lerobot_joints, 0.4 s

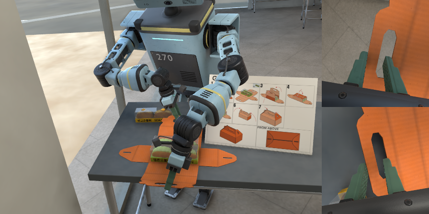R joints 89 5 -88 104 -110 77 -10, 324 122 63, -10 31 -95, 95 31 0, 27. L joints 106 29 -108 47 -74 45 -61, 727 292 51, 40 -19 -90, -89 -29 -34, 27. Torso joints 440. Base. Camera 1326 672 732, -74 -47 -47, -50 86 -9
{"right_j1.pos": 89.0, "right_j2.pos": 4.7, "right_j3.pos": -88.0, "right_j4.pos": 104.3, "right_j5.pos": -109.8, "right_j6.pos": 77.0, "right_j7.pos": -10.0, "right_grip.pos": 24, "left_j1.pos": 106.4, "left_j2.pos": 28.9, "left_j3.pos": -108.0, "left_j4.pos": 46.7, "left_j5.pos": -74.2, "left_j6.pos": 44.9, "left_j7.pos": -60.9, "left_grip.pos": 25, "t1.pos": 440.2, "forward.pos": 0.0, "left.pos": 0.0, "turn_left.pos": 0.0}

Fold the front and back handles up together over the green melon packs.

{"right_j1.pos": 92.1, "right_j2.pos": 5.9, "right_j3.pos": -79.4, "right_j4.pos": 99.9, "right_j5.pos": -101.3, "right_j6.pos": 75.9, "right_j7.pos": -17.8, "right_grip.pos": 23, "left_j1.pos": 110.8, "left_j2.pos": 35.6, "left_j3.pos": -101.6, "left_j4.pos": 54.1, "left_j5.pos": -64.3, "left_j6.pos": 59.5, "left_j7.pos": -62.4, "left_grip.pos": 23, "t1.pos": 440.1, "forward.pos": 0.1, "left.pos": 0.0, "turn_left.pos": 0.0}
